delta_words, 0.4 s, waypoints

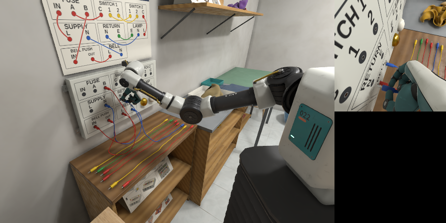R -227 376 818, -66 75 -4, 53 50 69, 1, tips 18 34 106, 19 57 108, 7 45 66, -10 42 59, -21 41 53. Base. Camera 1404, 0 47 88, 100 0 0

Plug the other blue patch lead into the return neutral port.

R left 8 up 1 away 6 tipnear 2 cw 3 tipright 2 close 1t500503499i501497498m500500500r500500500l500500500 B500500500
